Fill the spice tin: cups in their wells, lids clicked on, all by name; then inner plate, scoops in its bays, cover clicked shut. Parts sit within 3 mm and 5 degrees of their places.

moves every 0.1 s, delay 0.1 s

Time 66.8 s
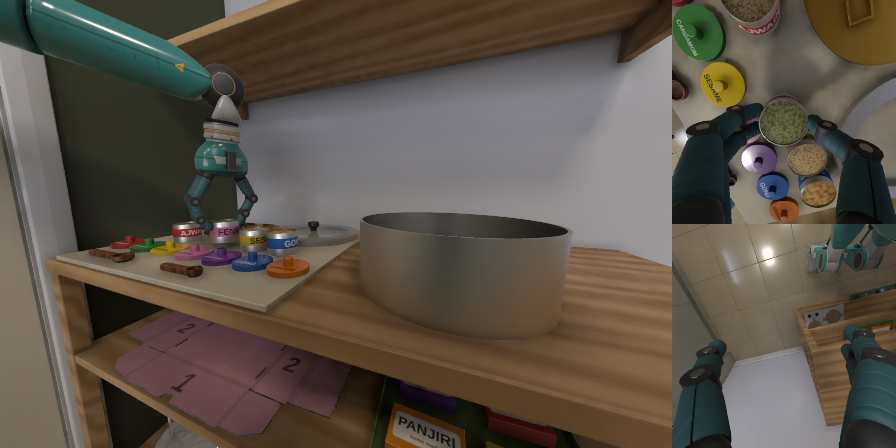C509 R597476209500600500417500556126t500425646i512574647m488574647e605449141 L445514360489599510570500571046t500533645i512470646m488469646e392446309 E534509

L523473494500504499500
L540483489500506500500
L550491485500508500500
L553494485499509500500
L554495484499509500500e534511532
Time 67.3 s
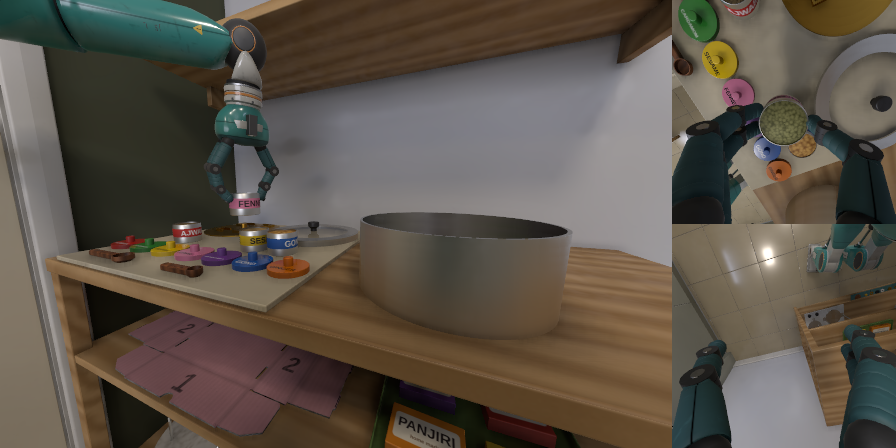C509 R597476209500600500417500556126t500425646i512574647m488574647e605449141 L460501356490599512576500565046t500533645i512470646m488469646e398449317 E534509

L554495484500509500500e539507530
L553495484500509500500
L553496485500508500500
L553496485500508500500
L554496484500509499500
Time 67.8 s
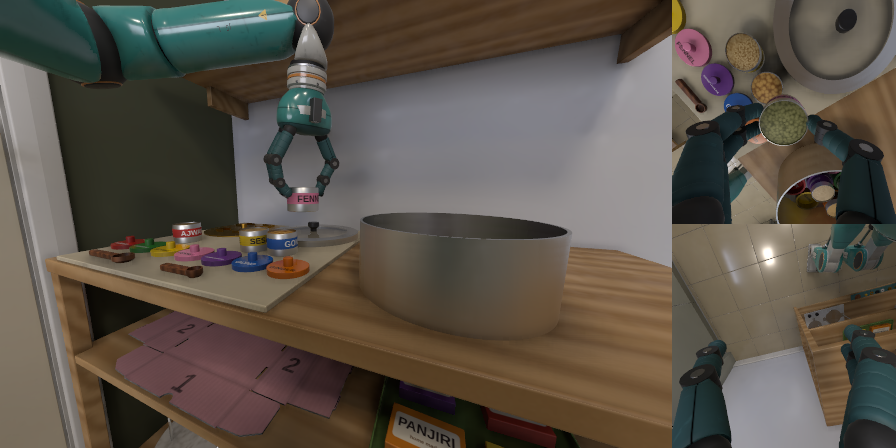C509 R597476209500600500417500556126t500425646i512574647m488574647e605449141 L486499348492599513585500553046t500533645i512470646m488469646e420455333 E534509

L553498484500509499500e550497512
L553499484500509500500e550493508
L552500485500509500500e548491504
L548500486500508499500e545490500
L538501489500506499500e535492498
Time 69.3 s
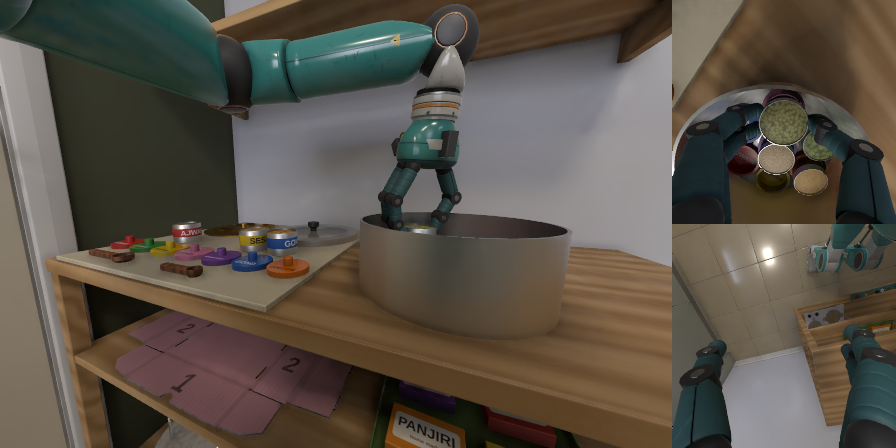C509 R597476209500600500417500556126t500425646i512574647m488574647e605449141 L531514335496599514596500529046t500533645i512470646m488469646e460459340 E534509

hold
hold
L499503501
L498506502
L499508502
L500509501
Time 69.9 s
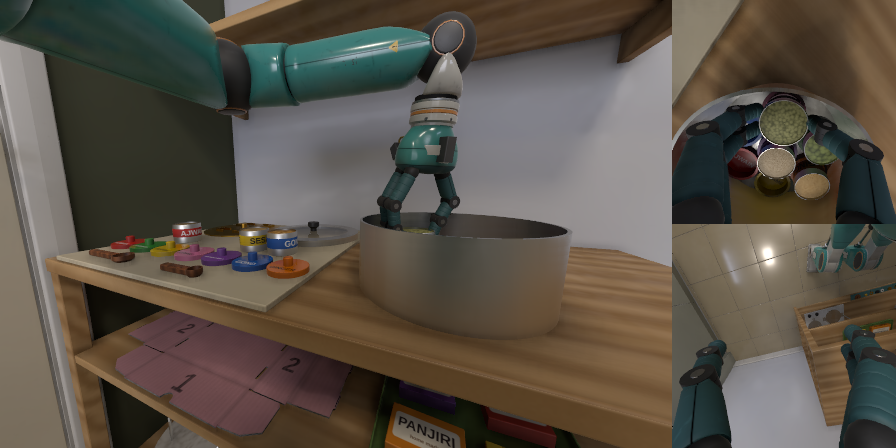C509 R597476209500600500417500556126t500425646i512574647m488574647e605449141 L531516335496599514596500529046t500533645i512470646m488469646e459460340 E534509

L500509499
L500508499
hold
hold
L500500500
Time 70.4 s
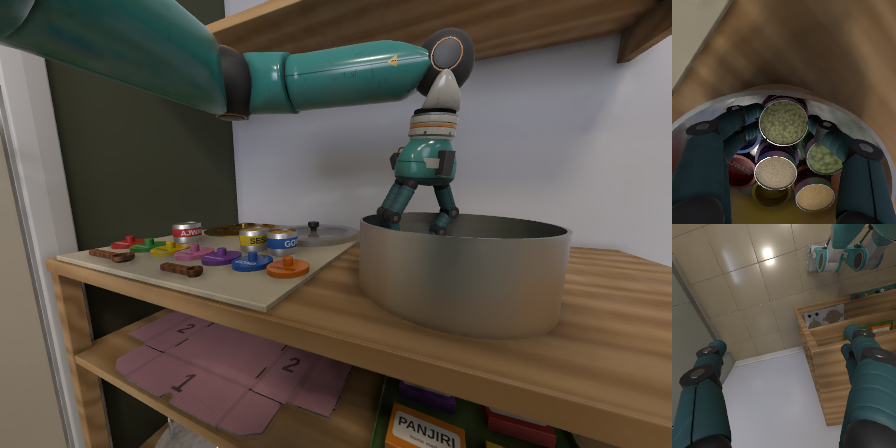C509 R597476209500600500417500556126t500425646i512574647m488574647e605449141 L531519335496599514596500529046t500533645i512470646m488469646e459462341 E534509

hold
Lt500488497i500509498m500509498
L500501500t500496500i500503500m500503500
Lt500501500i500499500m500499500
Lt500502500i500498500m500498500
L500500500t500503500i500497500m500497500
L500499500i500497500m500497500
L500495500
L500486500i500497500
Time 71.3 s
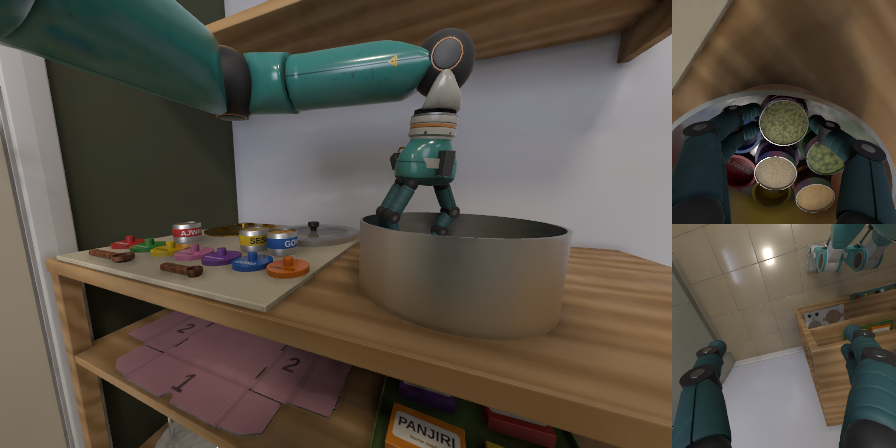C509 R597476209500600500417500556126t500425646i512574647m488574647e605449141 L531519335496599514596500529053t500536645i512467646m488466646e459462341 E534509

L500476500
L500468500
L498466501500499500500t500501500m500499500
L493473502500496501500i500499500
L487482504500492501500t500502500i500498500m500498500
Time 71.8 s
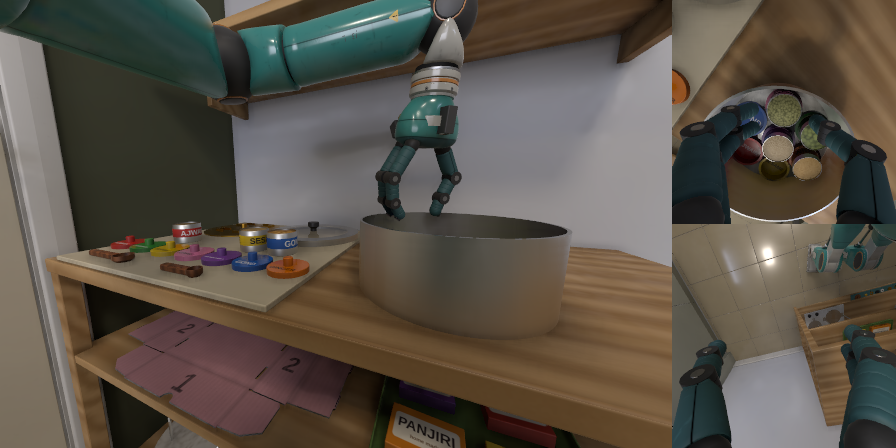C509 R597476209500600500417500556126t500425646i512574647m488574647e605449141 L530505335496599514595500530056t500537645i512464646m488465646e459456340 E534509

L479492506500488500500t500501500
L472498507500485500500t500502500i500498500m500498500e473495500
L468500508500483500500t500501500e472496499
L467500509500482500500t500502500i500498500m500498500e470497498
L466501509499481500500e470499497
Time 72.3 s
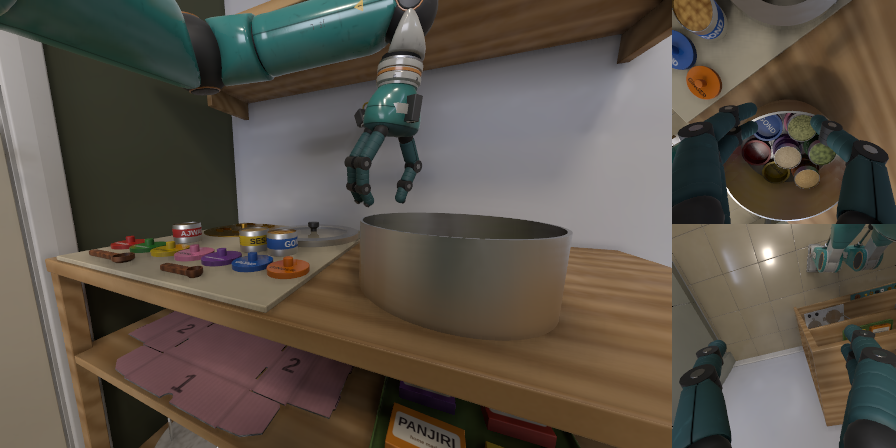C509 R597476209500600500417500556126t500425646i512574647m488574647e605449141 L517502339492599513584500554059t500539645i512462646m488463646e449453340 E534509

L466500510500481500500t500502500i500498500m500498500e470496495
L466500509500482501500e471499495
L467499509500482501500t500502500i500498500m500498500e470497493
L467500510500481500500e471498492
L466500509500481500500t500502500i500498500m500498500e471500491
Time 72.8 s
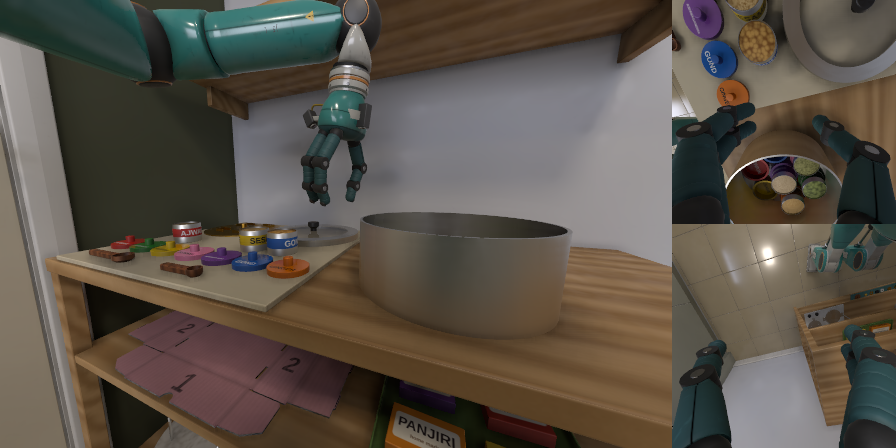C509 R597476209500600500417500556126t500425646i512574647m488574647e605449141 L499502344488599509561500579064t500541645i512460646m488460646e432451337 E534509

L466499509500482500500e471497489
L466500509500482500500t500502500i500498500m500498500
L467501509500482500500
L469504509499483501500
L479511506499488501500
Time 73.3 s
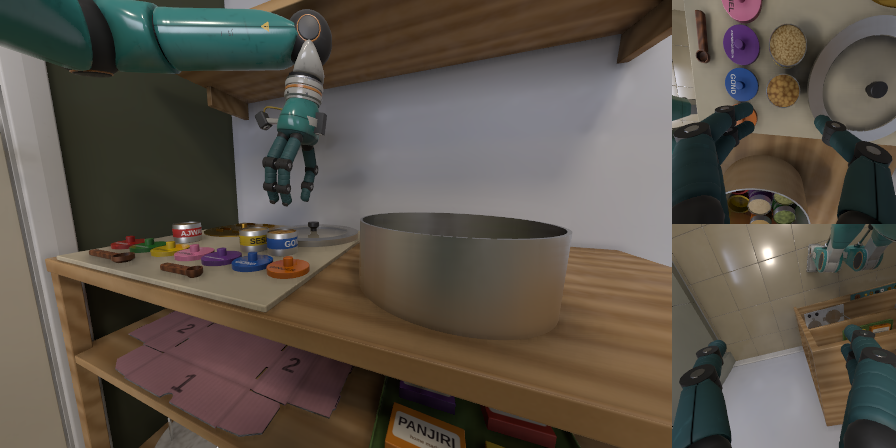C509 R597476209500600500417500556126t500425646i512574647m488574647e605449141 L480502349486599505530500595068t500543645i512458646m488458646e416451331 E534509

L489518503500494500500
L496514501
hold
hold
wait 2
L500507500
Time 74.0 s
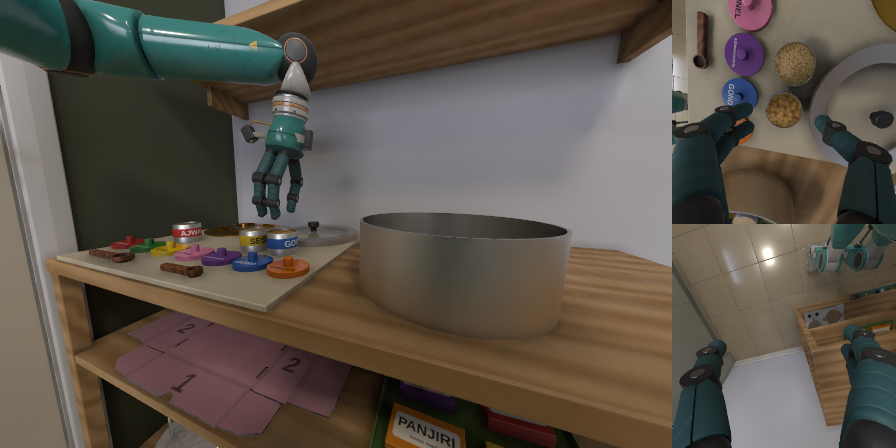C509 R597476209500600500417500556126t500425646i512574647m488574647e605449141 L476507350486599503522500597068t500543645i512458646m488458646e412452328 E534509

L500515500t500499500i500501500m500501500
L499518500500499501500t500495500i500503500m500503500
L499518500t500497500
L500516500t500489500i500511500m500511500
L500514499t500497500i500503500m500503500
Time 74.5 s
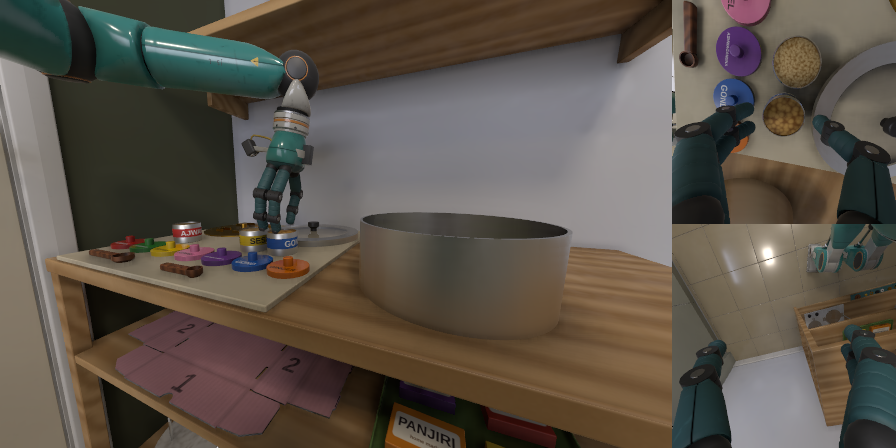C509 R597476209500600500417500556126t500425646i512574647m488574647e605449141 L476514350485599503521500598064t500540645i512460646m488460646e412454329 E534509

L500508499t500491499i500507500m500507500
Lt500495500i500505500m500505500
hold
Lt500499500i500501500m500501500
Lt500493498i500504499m500505499
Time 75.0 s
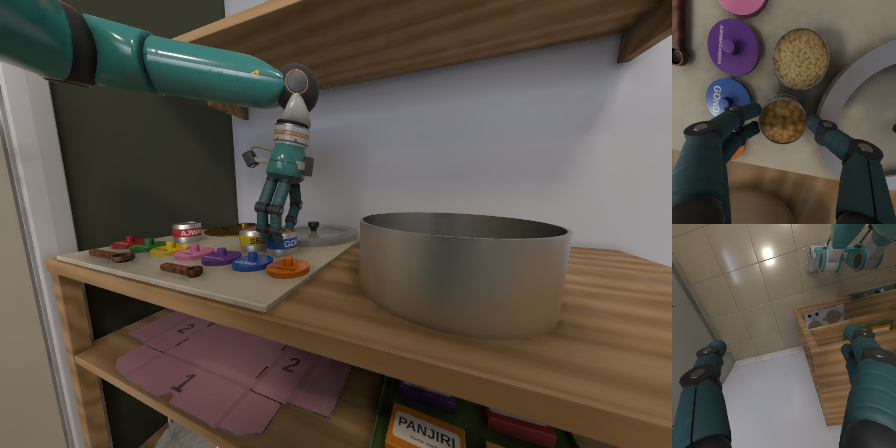C509 R597476209500600500417500556126t500425646i512574647m488574647e605449141 L476518350485599503522500598049t500533646i512468646m488467647e412455329 E534509

Lt500487496i500508498m500510498
Lt500484496i500511498m500512498
hold
Lt500485497i500512498m500513498
hold
L500498500
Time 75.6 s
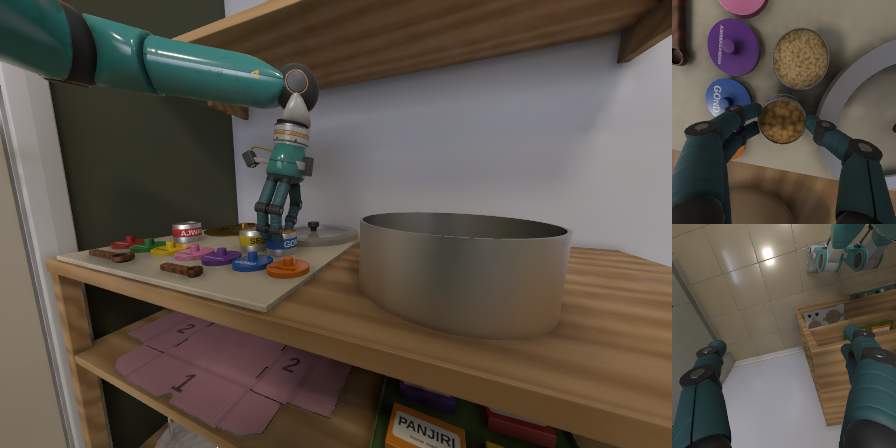C509 R597476209500600500417500556126t500425646i512574647m488574647e605449141 L476518350485599503522500598046t500531645i512469646m488467647e412455329 E534509

L500489500
L500477500
L501469500
L505466497
L518470489
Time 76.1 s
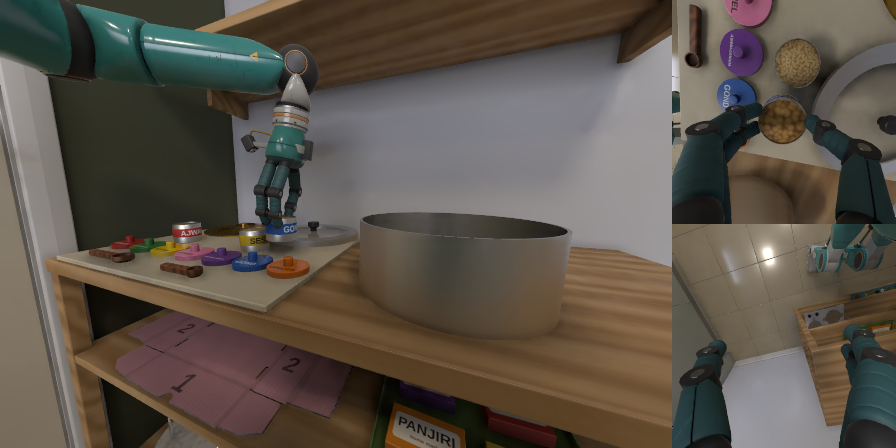C509 R597476209500600500417500556126t500425646i512574647m488574647e605449141 L476510350485599503521500598046t500531645i512469646m488468647e412453329 E534509

L533477481e527493512
L542485475
L545490473
L546494472
L546496472
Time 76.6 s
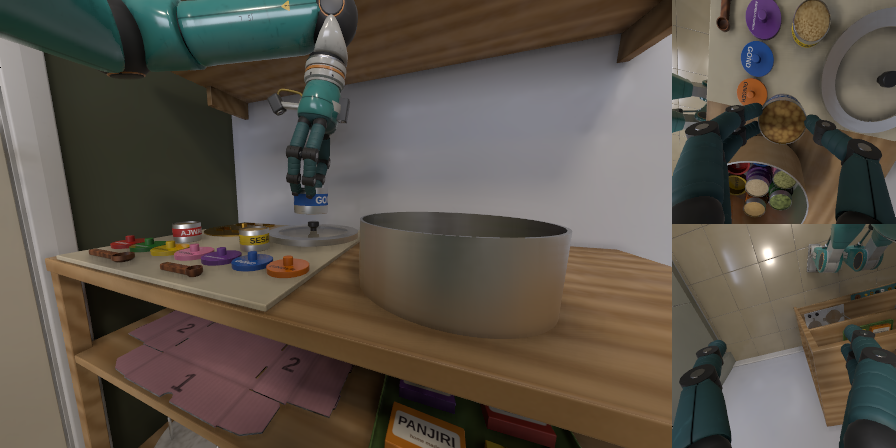C509 R597476209500600500417500556126t500425646i512574647m488574647e605449141 L493498340485599504522500598046t500531645i512469646m488468647e427450335 E534509

L544498473
L541500475e543496504
L533501480
L523501486
L513506492
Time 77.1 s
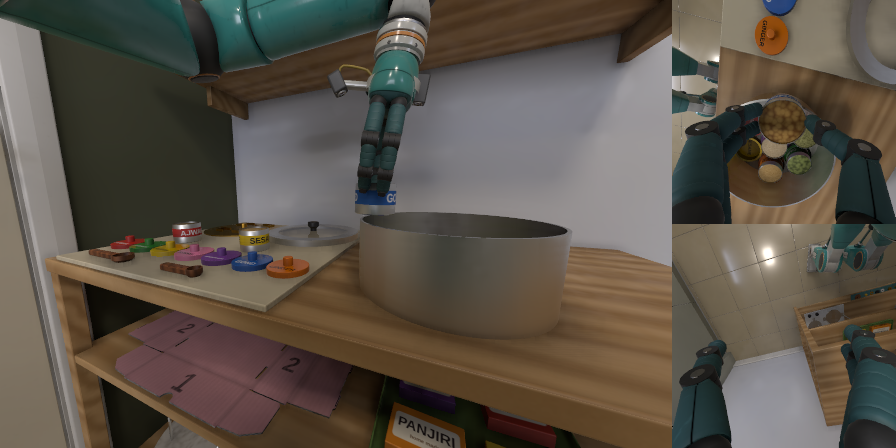C509 R597476209500600500417500556126t500425646i512574647m488574647e605449141 L515498326485599504521500598046t500531645i512469646m488468647e450449339 E534509

L507513496
L502523499
L500530500
L499530500
L500526500
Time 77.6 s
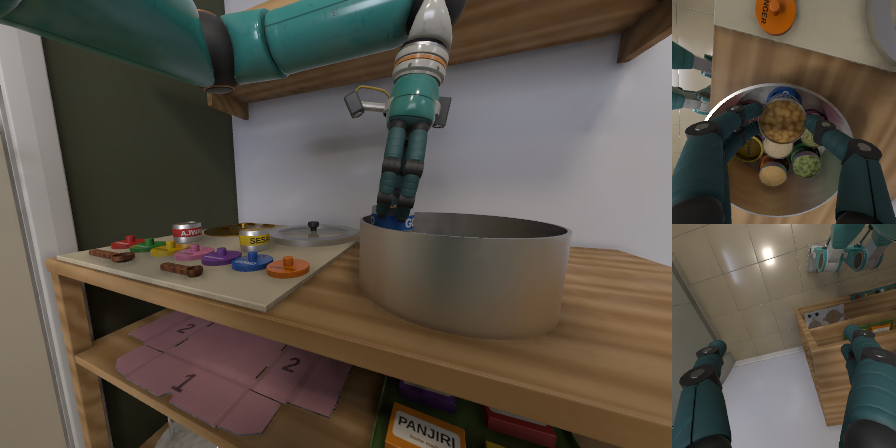C509 R597476209500600500417500556126t500425646i512574647m488574647e605449141 L519507324485599503522500598046t500531645i512469646m488468647e454453340 E534509

L500515500
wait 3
L500500500
hold
hold
L500503501
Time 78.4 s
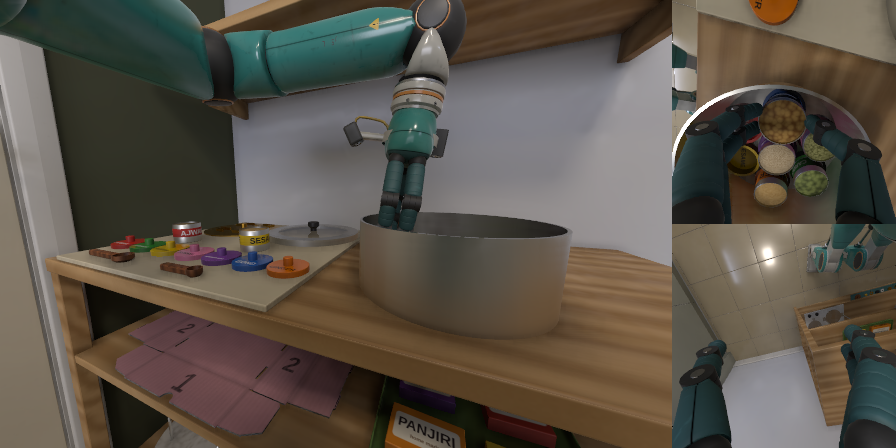C509 R597476209500600500417500556126t500425646i512574647m488574647e605449141 L519514324485599503522500598046t500531645i512469646m488468647e454457340 E534509

L499507502
L499509502
L500508501
L500508500
L500508500
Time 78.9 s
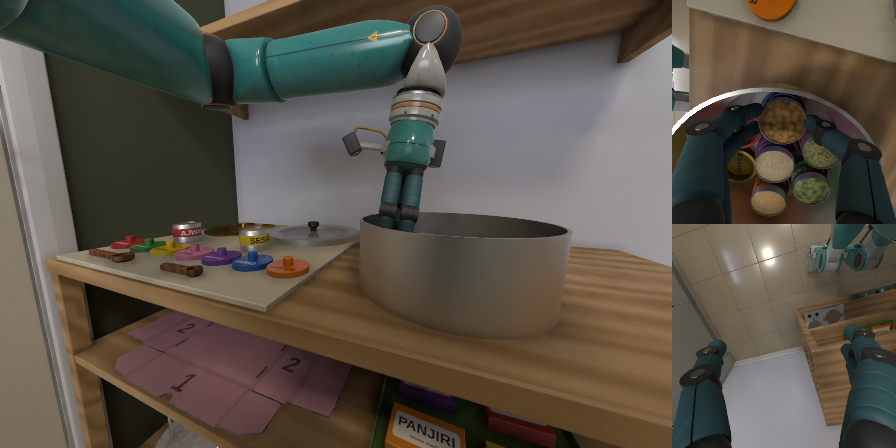C509 R597476209500600500417500556126t500425646i512574647m488574647e605449141 L518517324485599503521500598046t500531645i512469646m488468647e454459341 E534509

L500505500
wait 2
L500502500t500492498i500505499m500507499
L500503500t500500501i500501500m500501500
L500502500t500502500i500498500m500498500
L500501500t500503500i500497500m500497500
L500499500t500503499i500496500m500496500
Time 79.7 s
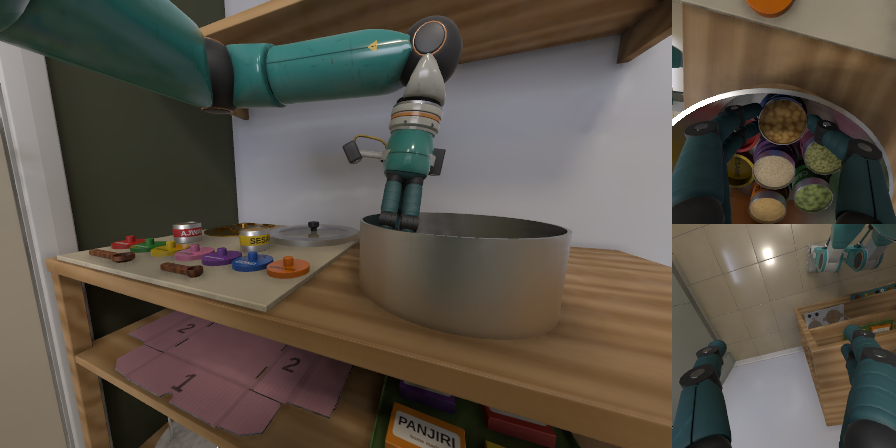C509 R597476209500600500417500556126t500425646i512574647m488574647e605449141 L518519324485599503522500598049t500533646i512468646m488467647e454460341 E534509

L500496500
L500485500t500502500m500499500
L500475500
L500467500e499483497
L498466501500501500500t500501500i500499500e498480496
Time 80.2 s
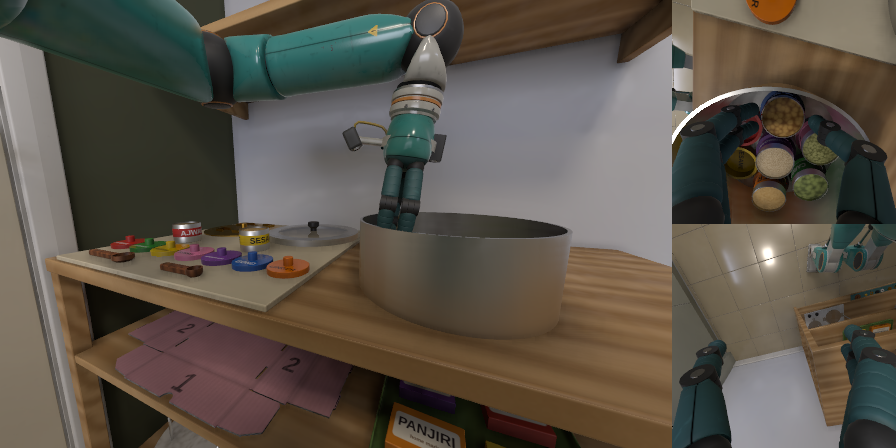C509 R597476209500600500417500556126t500425646i512574647m488574647e605449141 L518515324485599503522500598055t500536645i512465646m488464647e454457340 E534509

L490474505500503499500e486485497
L480484511499506497500t500502500i500498500m500499500e472494498
L469492518499508495500
L460498522498511495500t500503500i500497500m500497500
L454500525498512494500m500498500
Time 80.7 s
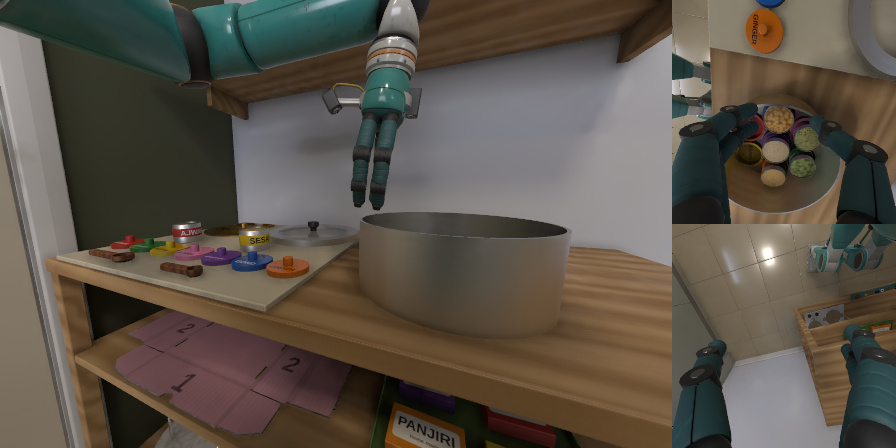C509 R597476209500600500417500556126t500425646i512574647m488574647e605449141 L510502329490599504529500596058t500538645i512463646m488463647e442451339 E534509

L451500526497513493500t500503500i500497500m500497500
L450500527497513493500
L450500527497514494500t500502500i500498500m500497500
L451500528497514494500m500498500
L451500528496514494500t500502500i500498500m500498500
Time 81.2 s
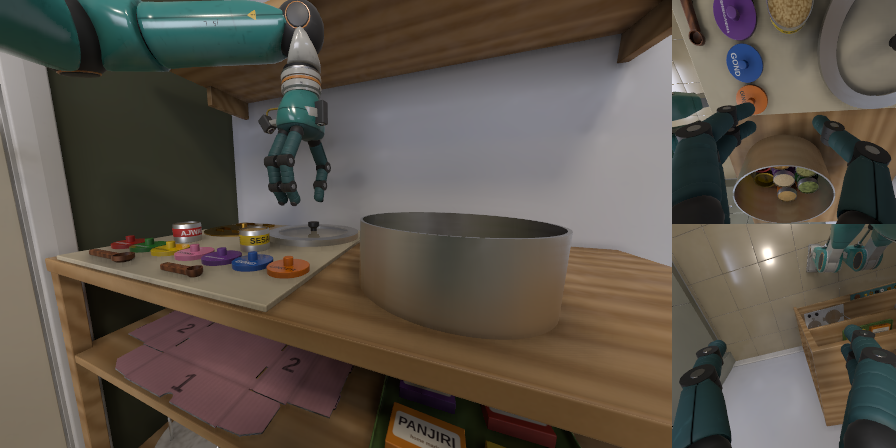C509 R597476209500600500417500556126t500425646i512574647m488574647e605449141 L485502343502600499551500586064t500541645i512460646m488460647e411451328 E534509

L451501527496513495500m500498500
L455503525497512496500
L469511517498509497500
L484517509499505498500
L494513504
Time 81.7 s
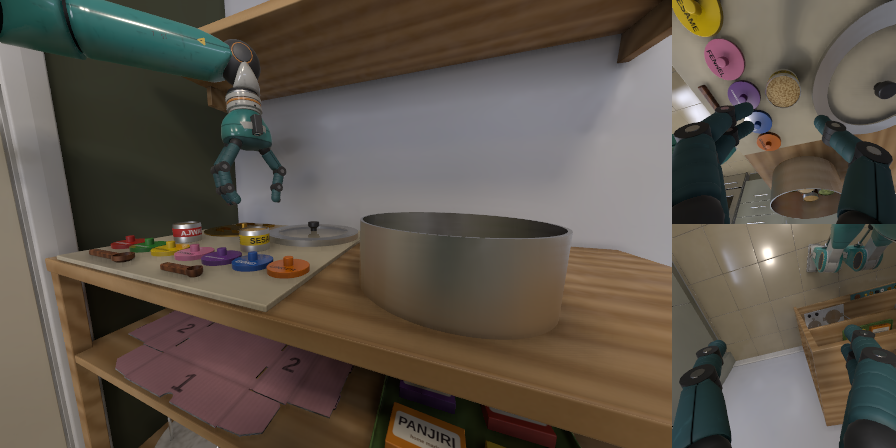C509 R597476209500600500417500556126t500425646i512574647m488574647e605449141 L462504355511599491568500573068t500543645i512459646m488458647e396449315 E534509

hold
hold
hold
hold
L501508499
L501516499499501500500t500499500i500501500
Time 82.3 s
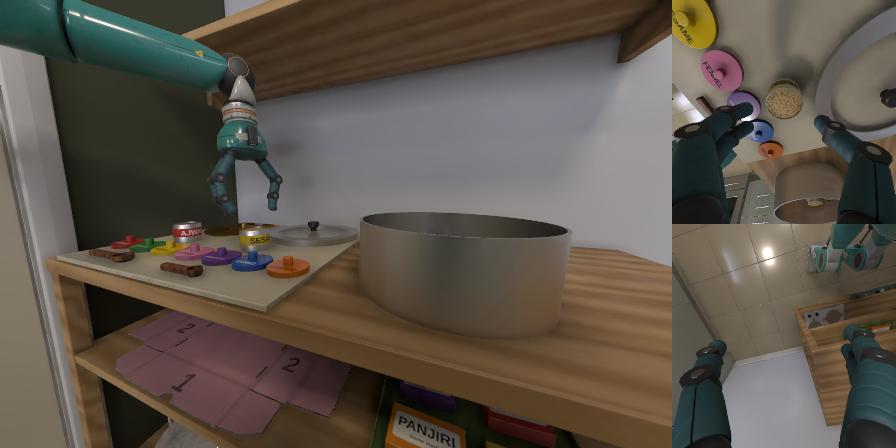C509 R597476209500600500417500556126t500425646i512574647m488574647e605449141 L461507356511599490569499572068t500543645i512459646m488458647e396449315 E534509

L500520499t500496500i500503500m500503500
L500520500
L500517500t500489500i500511500m500512500
L500514500t500499500i500501500m500501500
L500508500t500494500i500505500m500505500
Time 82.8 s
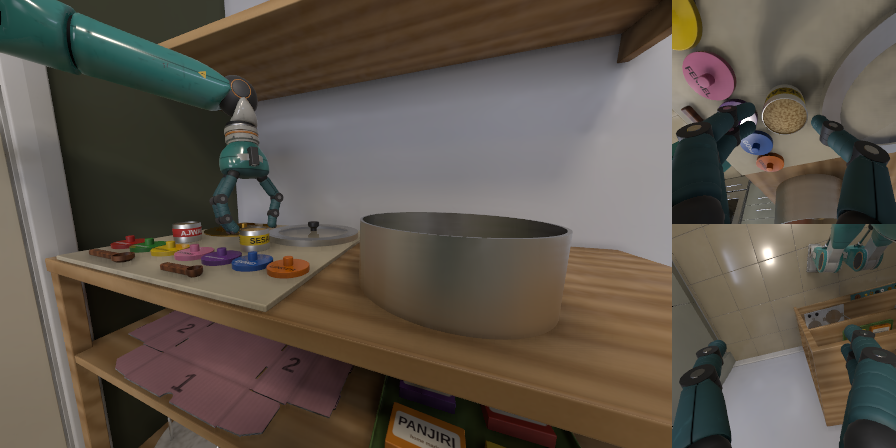C509 R597476209500600500417500556126t500425646i512574647m488574647e605449141 L461516356511599489570500571059t500538645i512462646m488462647e396450316 E534509

L500503500t500488498i500509499m500509499
L500500500t500483497i500513498m500513498
Lt500486497
Lt500484496i500513497m500513497
hold
Li500513498
hold
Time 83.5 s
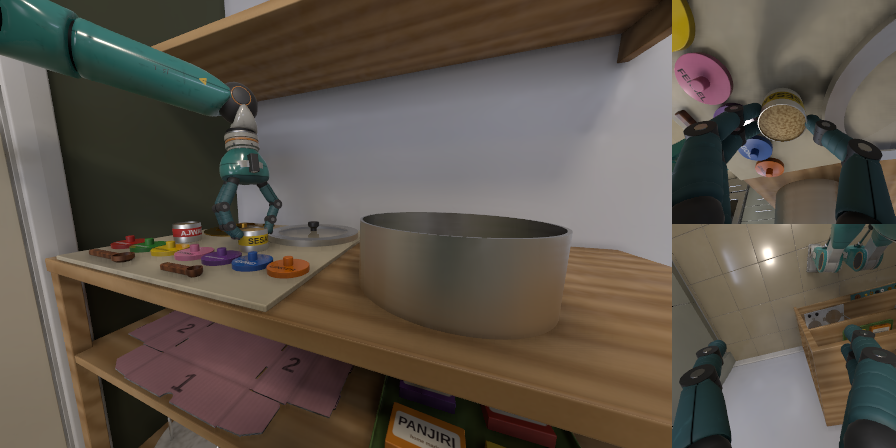C509 R597476209500600500417500556126t500425646i512574647m488574647e605449141 L461519356511599489570500571046t500531645i512468646m488468646e396450316 E534509

hold
L500489500
L500477500
L501469499
L504468497
L516472490500504500500
